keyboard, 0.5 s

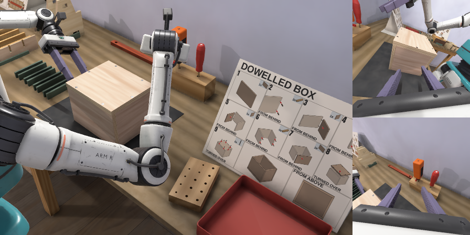R -24 604 1012, -1 60 80, 98 18 -13, 70. L -320 715 1044, 54 46 -70, -54 -46 -71, 70. Base. Camera 812, 1 65 76, 100 -1 0

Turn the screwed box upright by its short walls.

R> a5 f17 s84 i1 q19 j5 L> d27 f9 s15 k6 l2
